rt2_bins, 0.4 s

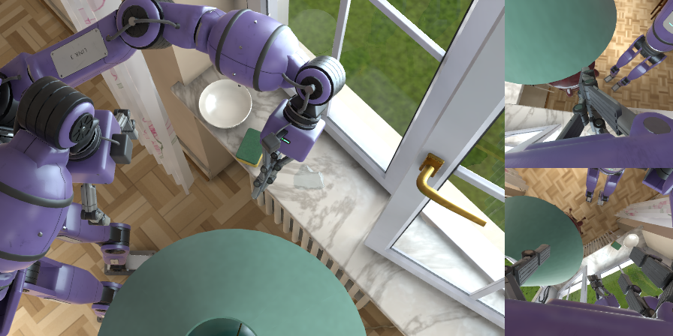R 335 -47 1601, 0 0 -100, 0 100 0, 128. L 567 26 1376, -37 -49 -79, -88 47 12, 0. Camera 606 -339 2527, -5 32 -94, 100 5 -4

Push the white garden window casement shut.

0 128 128 128 128 128 128 0 154 116 113 119 173 199 255
